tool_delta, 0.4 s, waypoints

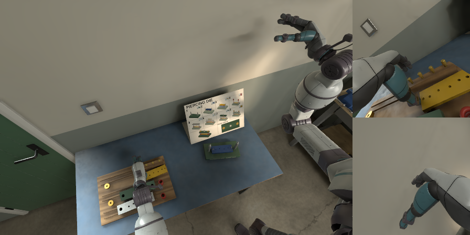R 414 415 700, -91 0 41, 41 -6 91, 119, tips 21 -14 152, 30 130 154, 6 130 155. L -253 1096 354, -18 90 41, 35 44 -83, 100, tips 20 2 153, 33 -118 154, 9 -119 155. Base. Camera 1156, -2 83 55, 100 3 0

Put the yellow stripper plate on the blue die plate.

R500500500t500500500i500500500m500500500 L535500500500500500501t503501500m500500500 B500500500
